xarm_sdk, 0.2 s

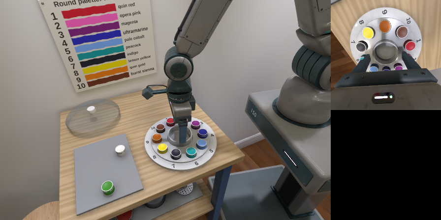R 446 -27 880, 1 0 -100, 0 -100 0, 89. Base. Camera 531 412 1317, -8 -78 -63, -99 15 -6
arm.set_servo_cartesian([446.4, -27.2, 880.1, -179.9, -0.4, 0.0])
arm.set_gripper_position(684)
base.move(0.0, 0.0, 0.0)

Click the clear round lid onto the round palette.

arm.set_servo_cartesian([465.4, -39.2, 904.2, -179.9, -0.4, 0.0])
arm.set_gripper_position(375)
